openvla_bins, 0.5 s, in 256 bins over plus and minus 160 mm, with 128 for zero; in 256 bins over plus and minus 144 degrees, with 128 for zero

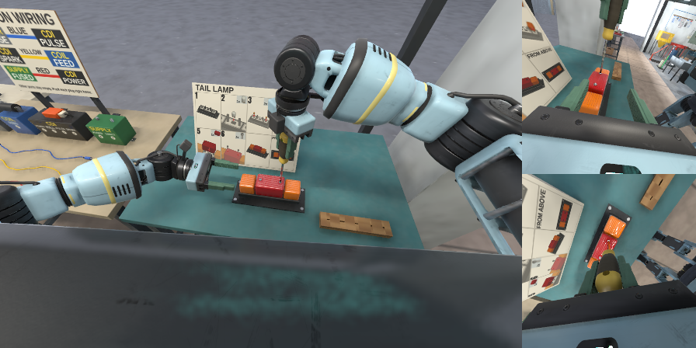R 63 -66 492, -1 62 79, 52 67 -53, 32. L -86 7 566, 99 15 8, -7 79 -61, 70. Base. Head 4 52. Camera 597, 0 -62 -79

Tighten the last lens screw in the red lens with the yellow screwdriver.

130 128 126 128 95 85 54 128 128 128 128 128 128 161 128 128 128 128 128
